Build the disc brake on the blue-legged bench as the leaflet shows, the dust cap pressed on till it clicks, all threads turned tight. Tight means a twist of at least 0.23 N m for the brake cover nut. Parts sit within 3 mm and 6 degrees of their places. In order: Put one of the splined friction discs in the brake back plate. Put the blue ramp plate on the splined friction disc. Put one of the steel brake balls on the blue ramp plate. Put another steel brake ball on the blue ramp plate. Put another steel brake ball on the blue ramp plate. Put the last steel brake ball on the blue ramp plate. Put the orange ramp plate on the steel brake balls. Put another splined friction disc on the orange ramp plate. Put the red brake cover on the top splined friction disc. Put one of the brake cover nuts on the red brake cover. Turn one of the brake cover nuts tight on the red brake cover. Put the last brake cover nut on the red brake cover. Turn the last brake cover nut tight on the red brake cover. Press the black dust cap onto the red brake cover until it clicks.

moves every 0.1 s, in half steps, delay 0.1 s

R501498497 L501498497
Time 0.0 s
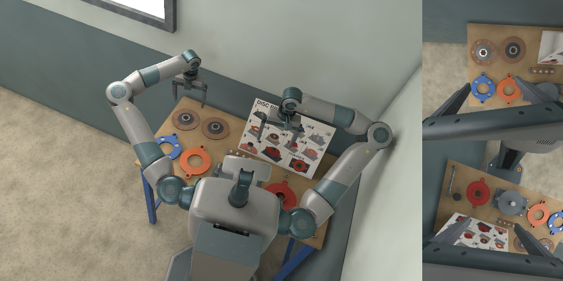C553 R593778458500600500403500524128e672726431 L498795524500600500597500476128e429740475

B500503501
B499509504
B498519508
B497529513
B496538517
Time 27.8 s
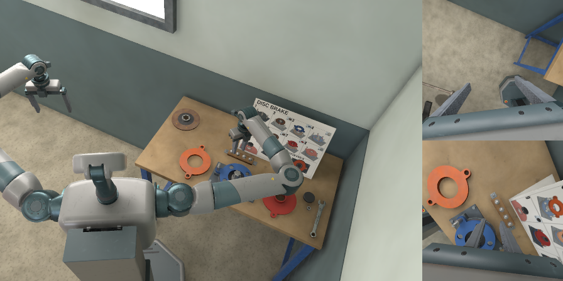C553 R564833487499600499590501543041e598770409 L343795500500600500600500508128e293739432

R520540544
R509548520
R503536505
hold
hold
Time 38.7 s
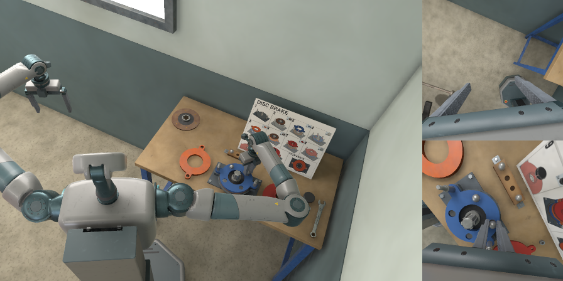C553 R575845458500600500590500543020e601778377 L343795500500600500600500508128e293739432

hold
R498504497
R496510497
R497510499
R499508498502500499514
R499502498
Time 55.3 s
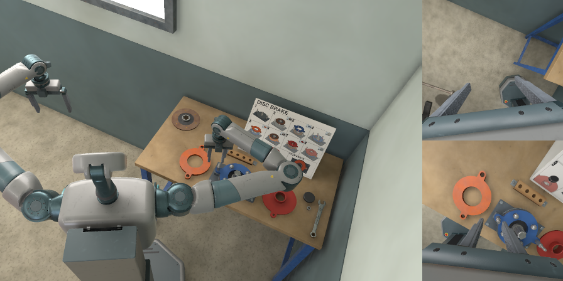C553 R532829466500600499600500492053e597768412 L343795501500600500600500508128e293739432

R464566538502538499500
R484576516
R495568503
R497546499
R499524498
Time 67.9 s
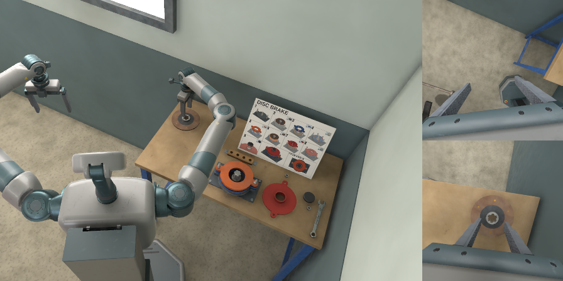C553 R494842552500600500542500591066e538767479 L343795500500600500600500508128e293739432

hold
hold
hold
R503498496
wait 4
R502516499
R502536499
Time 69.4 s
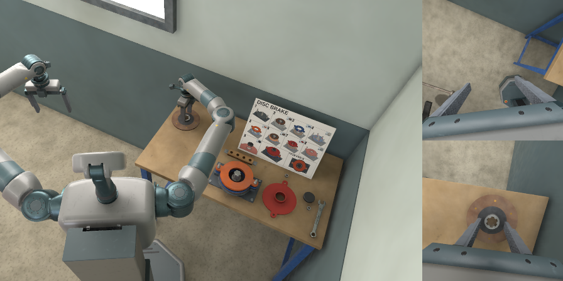C553 R495854553500600500542500591066e538773479 L343795500500600500600500508128e293739432

R501520497
hold
hold
hold
R501498497500500500464
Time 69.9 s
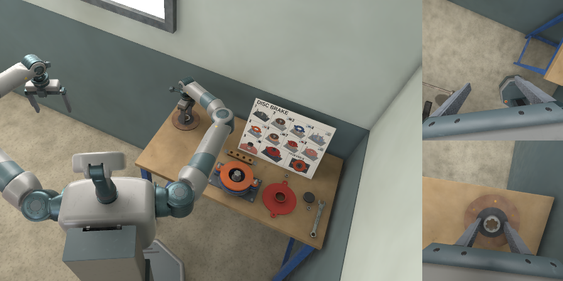C553 R495857553500600500542500591066e537775479 L343795500500600500600500508128e293739432

hold
hold
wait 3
R499474498
R501446497
R501406497
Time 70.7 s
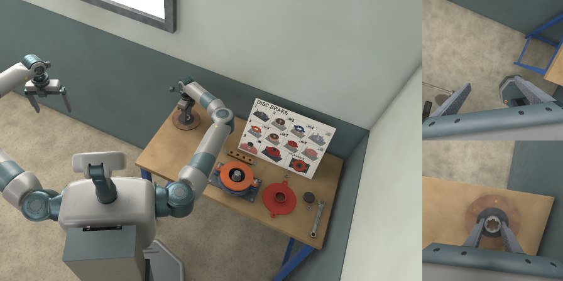C553 R495857553501600500542500591046e537775479 L343795500500600500600500508128e293739432

R504376491
R518366470
R537376443e560436464
R559406412e591446445
R574434390
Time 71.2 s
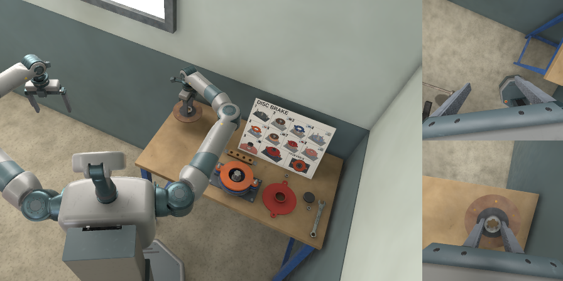C553 R499833546501600501542499591046e547762474 L343795500500600500600500508128e293739432

R582458377
R584474371
R586484370
R585492368
R585494368
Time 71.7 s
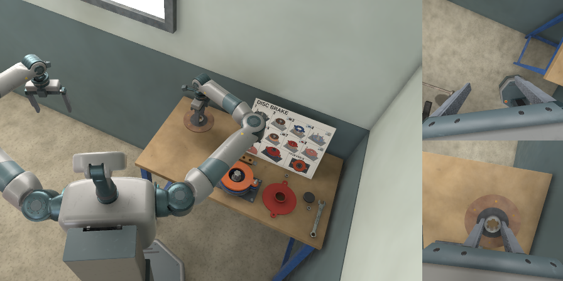C553 R514828524501600501542499591046e566760460 L343795500500600500600500508128e293739432

R587496367e596514388
R587496367e586512386
R587496367e580514380
R585496368
R585496368
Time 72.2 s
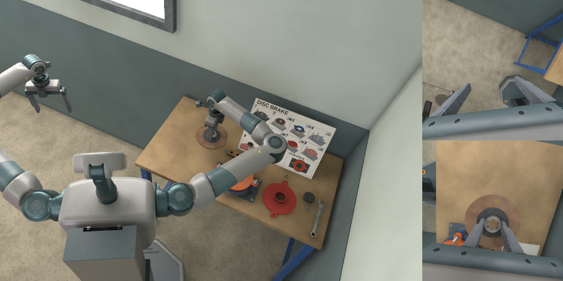C553 R533828496500600501542499591046e588763431 L343795500500600500600500508128e293740432

R585498368
R585496368
R585498368
R583498369
R581500370
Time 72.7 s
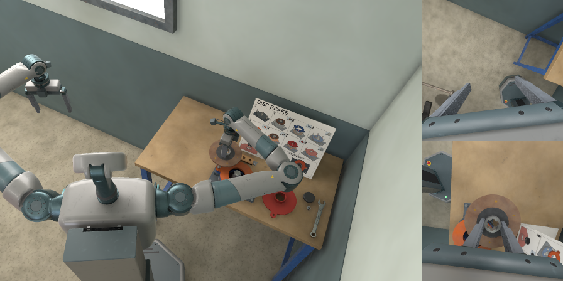C553 R548828473500600501542499591046e598769408 L343795500500600500600500508128e293740432

R576502378
R560512403e507540384
R541520434
R522520465
R507514484
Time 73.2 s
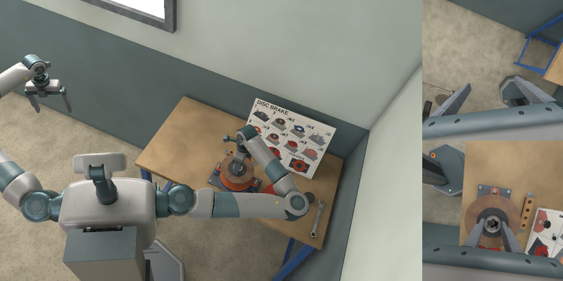C553 R561831454500600501542499591046e601777381 L343795500500600500600500508128e293739432

R501506493
hold
R498498497
hold
hold
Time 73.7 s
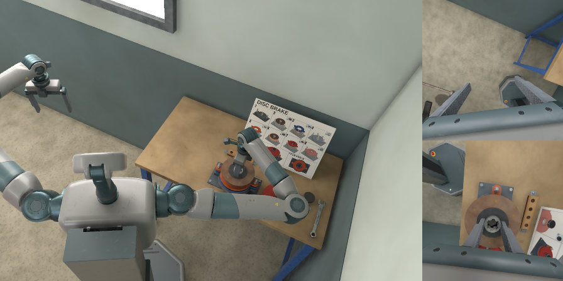C553 R561833453500600500542500591046e601778379 L343795500500600500600500508128e293739432

hold
hold
hold
R496494497
hold
R496492497
R496492497
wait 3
R498500497
R498504497
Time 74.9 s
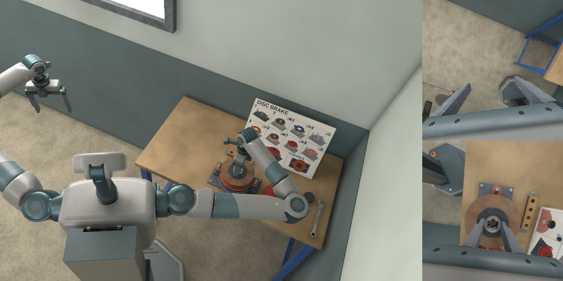C553 R561833453500600500542500591046e601778379 L343795500500600500600500508128e293739432

R499508494
R498508497
R498508497
R498508497
R498508497
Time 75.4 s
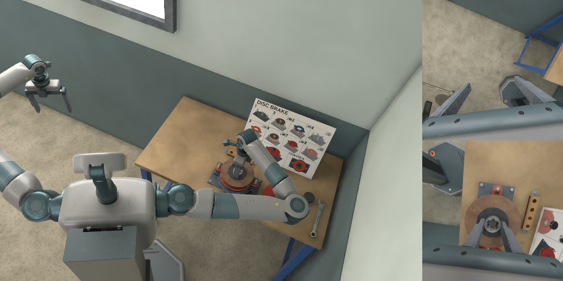C553 R561835453500600500542500591046e601778378 L343795500500600500600500508128e293739432

R498508497
R499506498
hold
hold
hold
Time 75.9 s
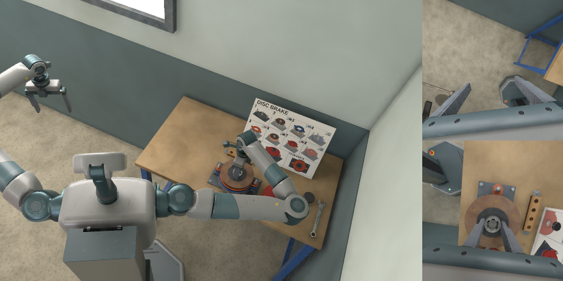C553 R561838452500600500542500591046e601778378 L343795500500600500600500508128e293739432

R496502497
R496510497
R496514497
R497514499500500500512
R497508499
hold
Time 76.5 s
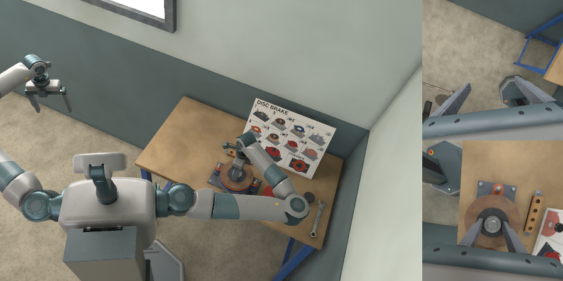C553 R561840452500600500542500591058e601778378 L343795500500600500600500508128e293739432

hold
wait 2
R499482498
R506464494500500500504
R537456484
R572460469500500500505e496520447
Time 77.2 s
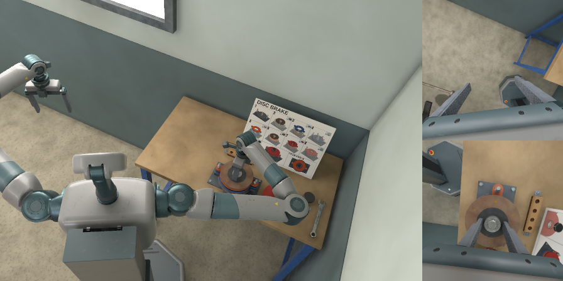C553 R561837452500600500542500591062e601778377 L343795500500600500600500508128e293739432

R604474456e492528424
R620484449500500500504
R627492448e488508420
R630496446499500498504e488492420
R631498448e488482433
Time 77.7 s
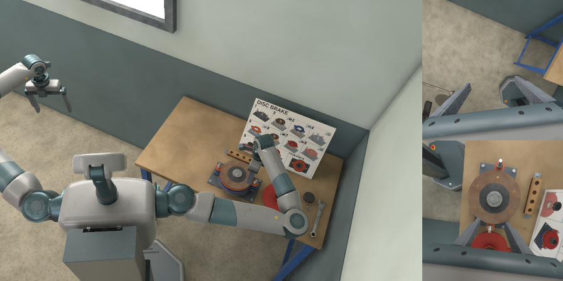C553 R582833444499600500542500591074e599782361 L343795500500600500600500508128e293739432

R632498445499502498504e487474436
R631496448e489474447
R627500448e489482456
R604512456501500497500
R577526469
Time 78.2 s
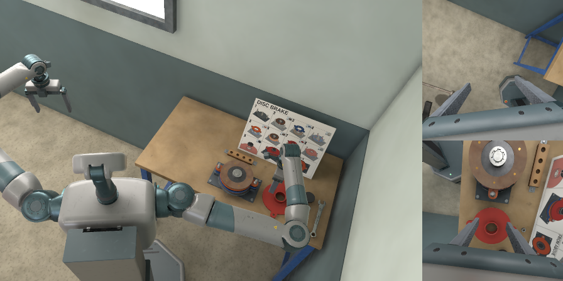C553 R606833435499600500542501591078e597778351 L343795500500600500600500508128e293739432

R544540480
R522546490
R506536494
hold
hold
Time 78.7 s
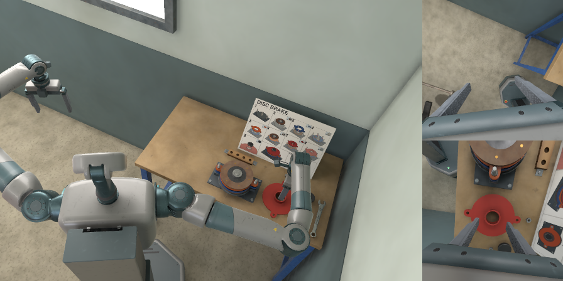C553 R616841431500600500542500591078e596778348 L343795500500600500600500508128e293739433

hold
hold
R497516499e501510502
R498534501e501512502
R498556501e501518506
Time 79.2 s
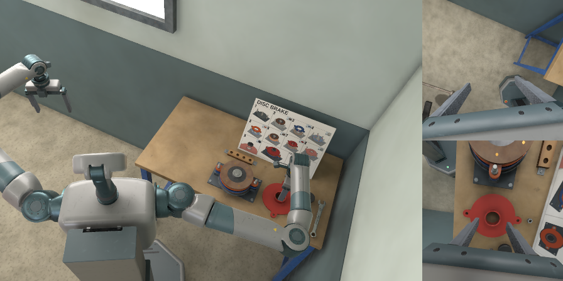C553 R616844431500600500542500591078e596779348 L343796500500600500600500508128e293740432

R498566501
R498564501
R497556499
R499536498
R499520498
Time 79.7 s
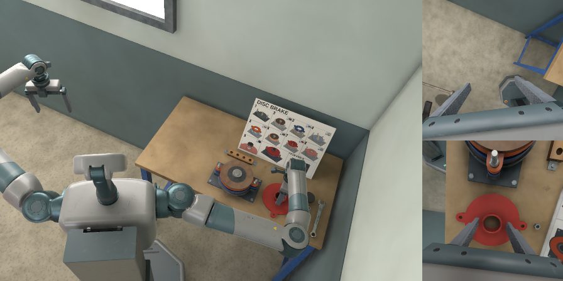C553 R616856432500600500542500591078e596781349 L343795500500600500600500508128e293740432

hold
hold
hold
R499498498500500500461
hold
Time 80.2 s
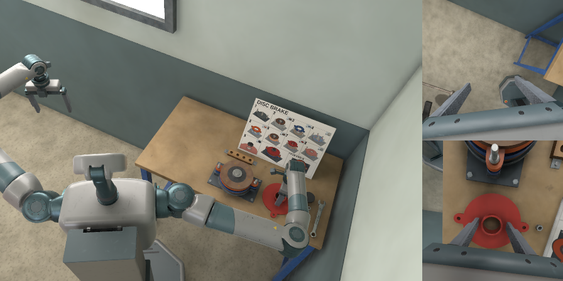C553 R616857432500600500542500591064e596781349 L343795500500600500600500508128e293740432

hold
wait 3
R499474498
R499448498e500500500
R497408499e500498500
R494376501502502499500
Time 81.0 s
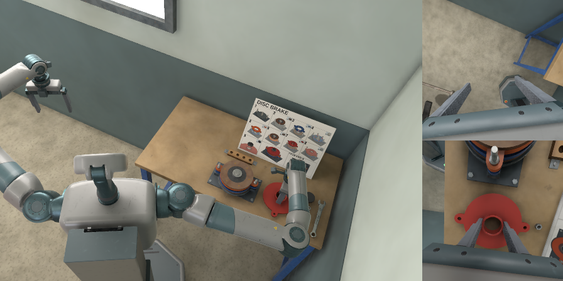C553 R616852432500600500542500591059e596781349 L344795501500600500600500508128e293740432

R483358503502510499500
R470364508502520499500
R457392513500532500500e508464518
R446424518500542500500
R438450521500548500500
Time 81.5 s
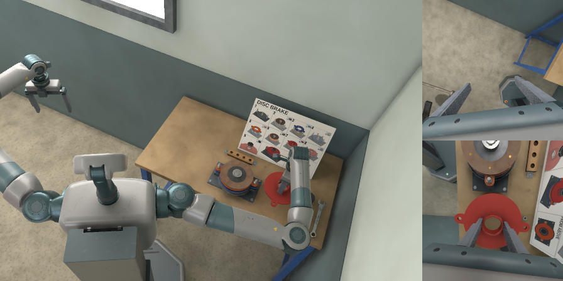C553 R611830434500600500556500583059e597776351 L343795500500600500600500508128e293740432

R435466522500550500500
R435478522500550500500
R436484521500550500500
R435488520502550499500e507502526
R434490521502550499500
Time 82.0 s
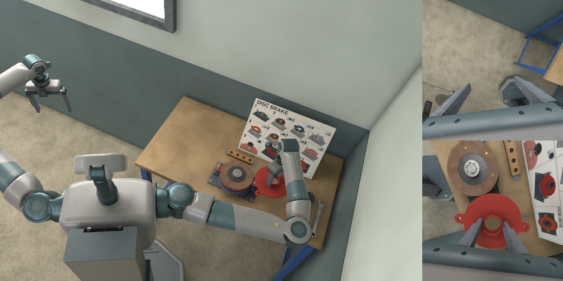C553 R599827438500600499581500559059e598774355 L343795500500600500600500508128e293740432

R434490521502548499500
R434490521500550500500
R436490521501550502500
R435490522501550502500
R436492521500550500500
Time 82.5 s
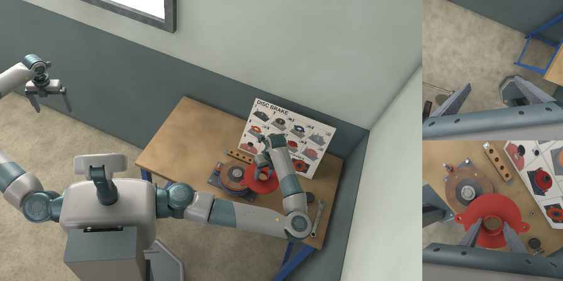C553 R587827443500600500595500530059e599774359 L343795500500600500600500508128e293740432

R435492520500550500500
R435492520500550500500e508504548
R435490520500550500500
R435490522500550500500
R435490522500550500500
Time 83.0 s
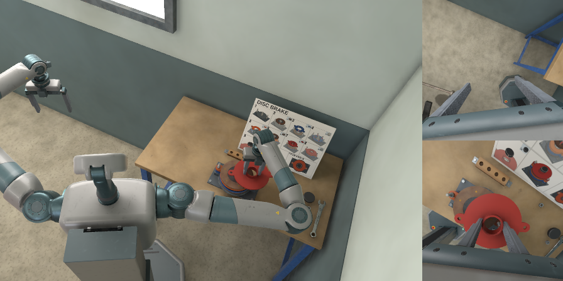C553 R574827448500600499600500492059e601773369 L343795500500600500600500508128e293740432

R435492522502550499500
R438492521502548499500
R447500516500542500500
R458506512500532500500
R473508506
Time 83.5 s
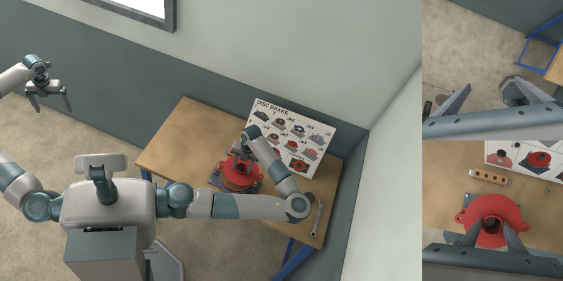C553 R563828452500600499592499461059e601773378 L343795500500600500600500508128e293740432

R487504501
R495500498
hold
R498496497
hold
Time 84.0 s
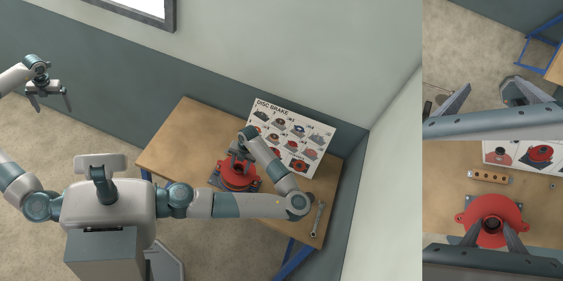C553 R561830453500600500591500458059e601773379 L343795500500600500600500508128e293740432

hold
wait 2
R496494497
R495498496501502502500
R495502496
R497504495
